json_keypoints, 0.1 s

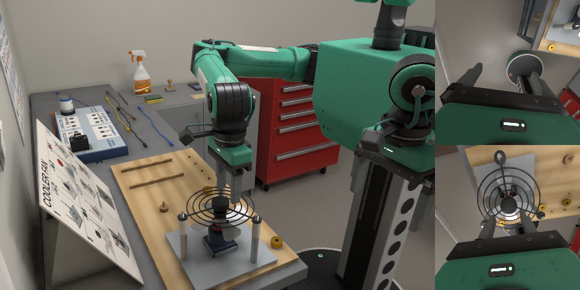R 593 96 179, 0 0 -100, 0 -100 0, 54. L 436 356 264, 0 0 -100, 0 -100 0, 110. Base. Camera 903 649 605, -41 -80 -44, -89 45 1
{"right": {"points": [593.2, 95.6, 299.0, 593.0, 133.1, 179.2, 593.3, 58.9, 178.9]}, "left": {"points": [436.6, 356.3, 383.7, 436.1, 290.9, 263.9, 436.3, 420.9, 263.6]}, "base": [0.0, 0.0, 0.000]}

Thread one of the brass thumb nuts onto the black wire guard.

{"right": {"points": [550.5, 112.4, 306.3, 550.8, 148.7, 186.3, 551.1, 76.2, 186.3]}, "left": {"points": [436.4, 356.2, 383.8, 436.0, 291.0, 263.9, 436.1, 421.0, 263.6]}}
